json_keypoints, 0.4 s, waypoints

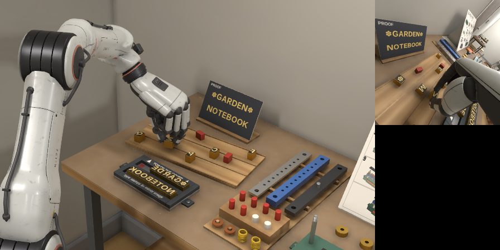R 655 167 48, 2 -4 -100, 33 -94 4, 7, tips 21 45 176, 22 85 178, 9 62 98, -14 57 87, -30 57 79. Base. Camera -347 -662 870, 68 52 -52, 62 -78 3
{"arm": {"points": [652.5, 171.3, 167.9, 650.0, 179.7, 47.5, 659.1, 154.3, 48.5], "thumb": [21.4, 45.4, 176.4], "index": [22.1, 85.2, 178.2], "middle": [9.0, 62.2, 98.3], "ring": [-13.9, 57.1, 87.5], "little": [-29.7, 56.6, 78.6]}, "base": [0.0, 0.0, 0.000]}

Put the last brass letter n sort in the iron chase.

{"arm": {"points": [621.2, 163.4, 193.3, 617.4, 167.4, 73.0, 629.8, 151.8, 73.7], "thumb": [22.4, 59.0, 172.5], "index": [24.1, 72.3, 174.3], "middle": [9.0, 62.3, 92.2], "ring": [-14.7, 58.7, 81.3], "little": [-29.7, 58.2, 73.9]}}
